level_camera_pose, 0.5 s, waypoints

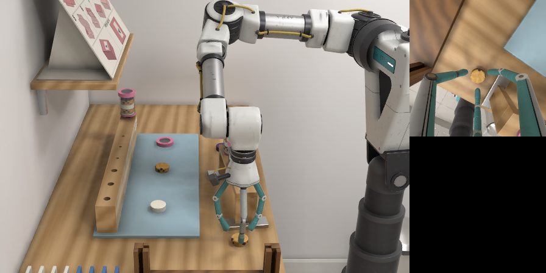R 98 831 1188, 0 100 0, -4 0 100, 56, tips 0 -35 200, 29 17 199, -30 17 200. Base. Camera 868, 1 43 90, 100 -1 0
R524708547500600500496500600056t500500500i500500500m500500500 B500500500

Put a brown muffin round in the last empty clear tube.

R525710547500600500496500600051t500502500i497499500m503499500
